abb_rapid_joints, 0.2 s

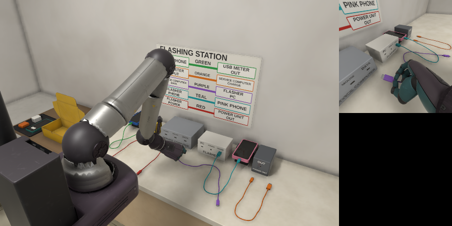R joints 1 69 19 106 50 -55 33, 572 50 976, 54 24 -80, 31 -95 -8, 0, tips 17 39 106, 19 55 108, 6 45 63, -10 43 56, -22 42 51. Torso joints 936. Base. Camera -258 -480 1723, 73 50 -47, 56 -83 -2
MoveAbsJ [0.5,69.3,18.6,106.1,50.3,-54.7,33.2], vmax, fine, tool0;
g_MoveTo 0.0;
Set_thumb [17.4,39.2,105.9];
Set_index [19.3,54.7,108.2];
Set_middle [6.1,44.8,63.5];
Set_ring [-10.0,43.0,56.1];
Set_little [-22.2,41.5,51.4];
Set_torso [936.2];
Set_base [0.0,0.0,0.0];

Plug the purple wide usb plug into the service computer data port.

MoveAbsJ [-1.7,68.8,21.0,97.8,73.1,-52.6,16.4], vmax, fine, tool0;
Set_thumb [18.4,44.3,103.9];
Set_index [20.0,49.7,105.1];
Set_middle [6.1,44.8,63.8];
Set_ring [-10.1,43.1,55.9];
Set_little [-21.9,41.5,51.7];
Set_base [0.0,0.1,0.0];
